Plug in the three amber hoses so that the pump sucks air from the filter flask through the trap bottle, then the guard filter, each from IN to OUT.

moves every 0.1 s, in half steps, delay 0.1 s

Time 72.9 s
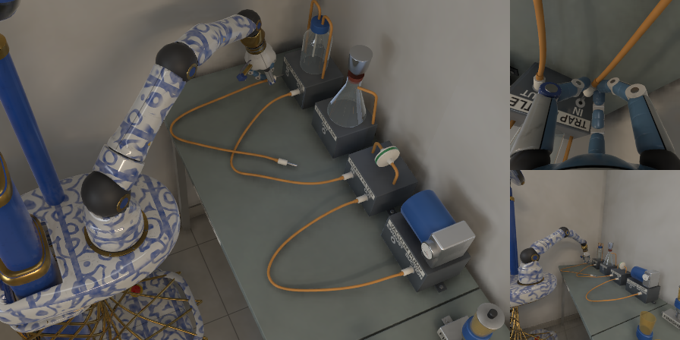C555 R525845582527595512461499592008t500484646i508507643m497509643e466759509

R508502506
R511500507
R511500507
R512500505
R512498505502502499500
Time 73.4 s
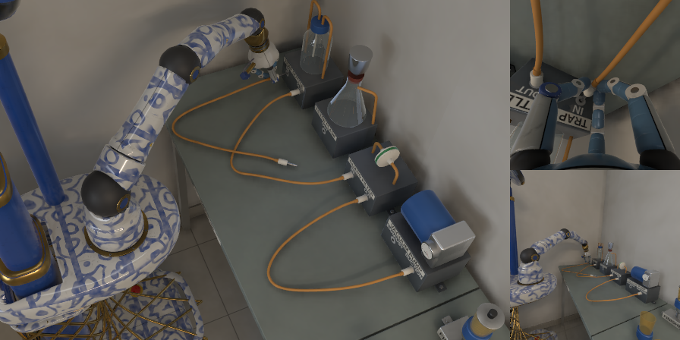C555 R527846584527595512461499592008t500484646i508507643m498509643e467762511

R512498505501502498500
R514500506503502491500
R514500506506502486500
R514498506510500478500t500527483i475484479m522480478
R515500508513500473500t500531480i471482474m525478473
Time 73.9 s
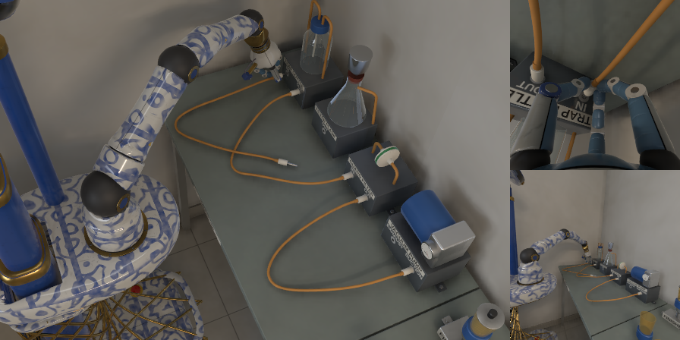C555 R530846586535593515462499593008t500484646i509506643m498509643e467763511

R512500507514500471500t500534477i469480470m528476468
R514500506514500469500t500535475i467480467m528476466
R519498509510500476500
R526498511508498485500i467480468
R533498511505498490500
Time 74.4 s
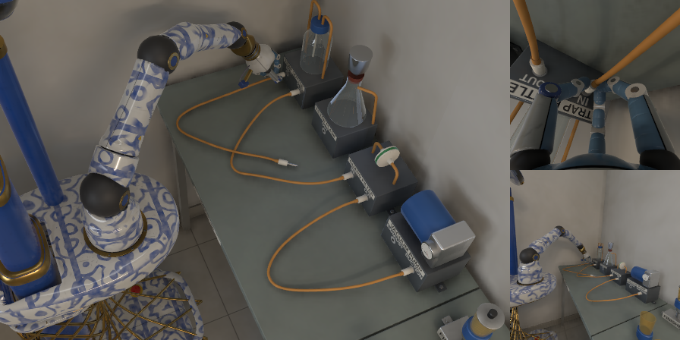C555 R532846587554581523463499593008t500484646i509506642m500508642e456758514

R538498514
R529498512
R528498510
R528500510m526476468
R526500511
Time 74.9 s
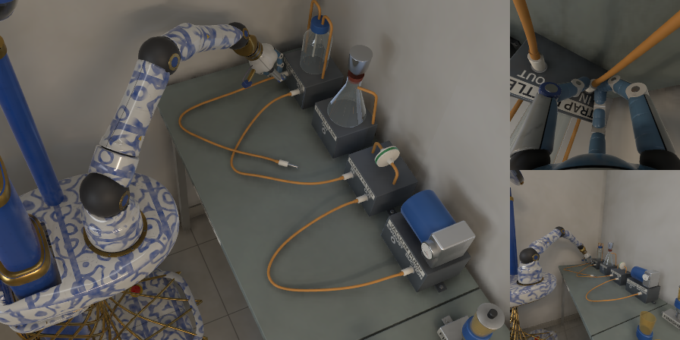C555 R534845588556580524463499593008t500484646i511505642m502508641e456759514

R516500506
R506500500
R499500498
R497500497
R497500497m526476466
hold
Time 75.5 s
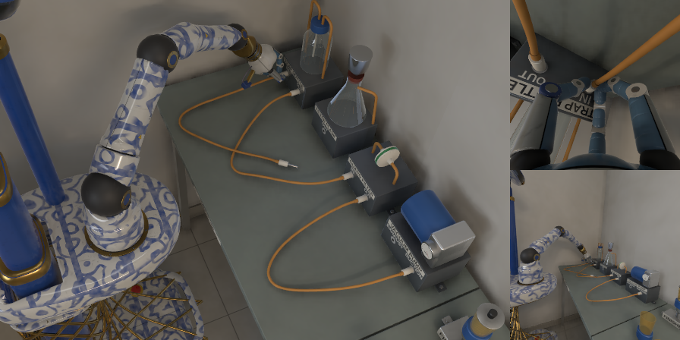C555 R534845587556579524462498593008t500484646i510506643m501509642e455757514

hold
R499500498t500531479i469482473m525480472
Rt500516490i485491489m510490489
R499500498t500496499i505503502m488503502
R498498499t500489501i514507504m479509504
R493492498t500488501i517508504
R488486495i514506503m483503503
